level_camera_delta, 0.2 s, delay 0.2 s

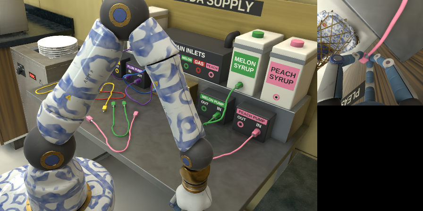R 118 645 518, 7 99 9, 88 -2 -47, 8, tips 0 -26 145, 5 2 148, -4 2 146. Base. Camera 648, 2 49 87, 100 -4 0

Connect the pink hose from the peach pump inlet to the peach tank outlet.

R496467520481492505522t500525487i464480466m534482468 B500500500
